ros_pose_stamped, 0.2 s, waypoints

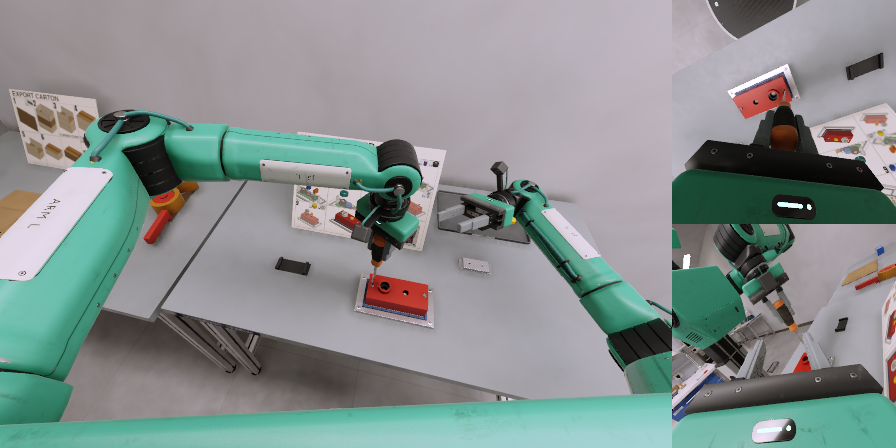R 534 -286 223, -35 94 2, 86 33 -39, 55. L 468 -111 216, 0 0 -100, 75 66 0, 29. Base. Head -2 49. Camera 134 -6 684, 66 -3 -75, -4 -100 0
right_pose: {position: {x: 0.5338, y: -0.2857, z: 0.2227}, orientation: {x: -0.506, y: -0.484, z: -0.285, w: 0.655}}
right_gripper: {position: 0.0555}
left_pose: {position: {x: 0.4677, y: -0.1106, z: 0.2161}, orientation: {x: 0.411, y: 0.912, z: 0.000, w: 0.002}}
left_gripper: {position: 0.0288}
base: {forward: 0.0000, left: 0.0000, turn_left: 0.000}
head: {pan: -0.040, tilt: 0.849}

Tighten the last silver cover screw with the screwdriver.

right_pose: {position: {x: 0.5333, y: -0.2857, z: 0.2230}, orientation: {x: -0.506, y: -0.484, z: -0.285, w: 0.654}}
left_pose: {position: {x: 0.4666, y: -0.1127, z: 0.2265}, orientation: {x: 0.381, y: 0.925, z: 0.000, w: 0.001}}
left_gripper: {position: 0.0000}
base: {forward: 0.0000, left: 0.0001, turn_left: 0.000}
head: {pan: -0.041, tilt: 0.849}
